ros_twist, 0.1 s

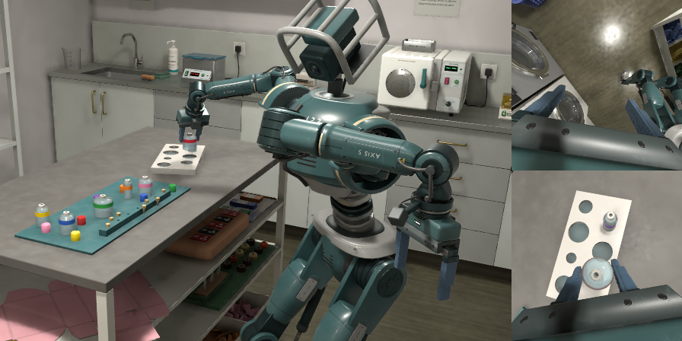R 195 -734 107, 1 -44 -90, -100 -4 1, 52. L 164 571 203, 0 0 -100, 0 -100 0, 110. Base. Camera 817 1320 706, -38 -87 -32, -92 39 4

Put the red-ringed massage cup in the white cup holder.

right_twist: {linear: {x: -0.038, y: -0.050, z: -0.066}, angular: {x: 0.03, y: 0.02, z: -0.15}}
right_gripper: {position: 0.040}
left_twist: {linear: {x: 0.000, y: 0.000, z: 0.000}, angular: {x: 0.00, y: 0.00, z: 0.00}}
left_gripper: {position: 0.110}
cmd_vel: {linear: {x: 0.000, y: 0.000}, angular: {z: 0.00}}
